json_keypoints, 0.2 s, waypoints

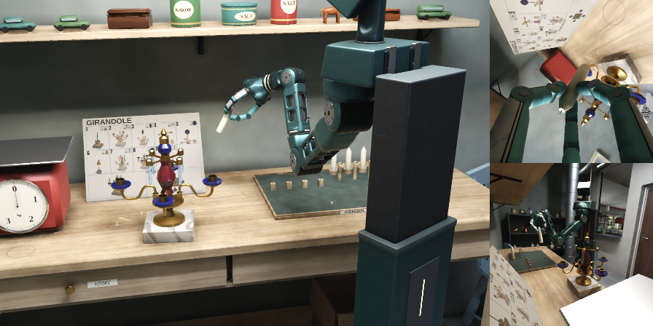R 616 -28 320, 45 65 -61, -89 36 -28, 17, tips 0 -16 152, 14 8 151, -15 9 152. Base. Camera -774 999 761, 74 -58 -34, -62 -78 -1
{"arm": {"points": [561.0, -105.6, 393.0, 631.8, -34.4, 324.8, 599.2, -21.2, 314.6], "thumb": [0.0, -16.3, 151.9], "index": [14.2, 8.2, 151.4], "middle": [-14.9, 8.6, 151.6]}, "base": [0.0, 0.0, 0.000]}

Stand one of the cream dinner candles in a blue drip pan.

{"arm": {"points": [537.5, -57.8, 395.6, 588.1, 24.9, 324.1, 567.8, 28.1, 316.7], "thumb": [0.0, -4.3, 146.4], "index": [2.1, 0.2, 144.4], "middle": [-0.9, -2.4, 143.6]}, "base": [0.0, 0.0, 0.001]}
